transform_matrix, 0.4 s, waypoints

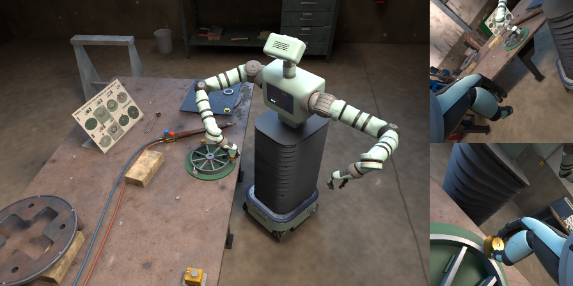R 389 -70 61, 0 -1 -100, -68 73 -1, 19, tips 11 23 104, 20 55 104, 5 54 104. L 299 519 242, 0 0 -100, -64 77 0, 19, tips 13 -24 104, 18 -56 106, 3 -55 105. Base. Camera 1231 957 1361, -43 -61 -67, -78 63 -7
right matrix: -0.729 -0.685 0.003 0.389 -0.685 0.729 -0.007 -0.070 0.002 -0.007 -1.000 0.061; gripper: 0.019; thumb: 0.011 0.023 0.104; index: 0.020 0.055 0.104; middle: 0.005 0.054 0.104
left matrix: -0.766 -0.643 -0.002 0.299 -0.643 0.766 0.003 0.519 0.000 0.004 -1.000 0.242; gripper: 0.019; thumb: 0.013 -0.024 0.104; index: 0.018 -0.056 0.106; middle: 0.003 -0.055 0.105
base: 0.000 0.000 0.000

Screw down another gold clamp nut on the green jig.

right matrix: -1.000 0.030 0.003 0.389 0.030 1.000 -0.008 -0.071 -0.004 -0.008 -1.000 0.059; gripper: 0.004; thumb: 0.019 0.053 0.091; index: 0.018 0.041 0.099; middle: 0.005 0.044 0.099
left matrix: -0.766 -0.643 -0.002 0.299 -0.643 0.766 0.004 0.519 -0.001 0.004 -1.000 0.243; middle: 0.004 -0.055 0.105
